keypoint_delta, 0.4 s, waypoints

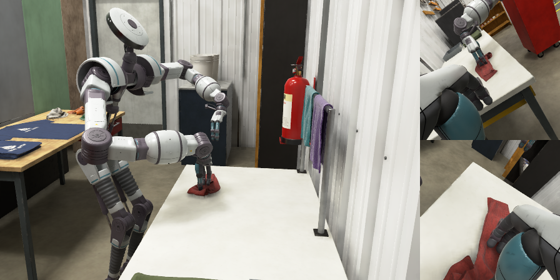R -32 677 1695, -1 100 -6, 24 6 97, 63, tips 21 16 153, 30 99 155, 6 100 154. L 36 578 2219, -3 98 -17, 13 17 98, 76, tips 21 -10 153, 30 -106 155, 6 -106 154. Base. Camera 1502, 0 26 97, 100 0 0

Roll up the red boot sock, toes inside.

R502503502510504550487497456t502535493i500478496m500488498 L500500500501501504500500495t500500500i500500500m500501500 B500500500
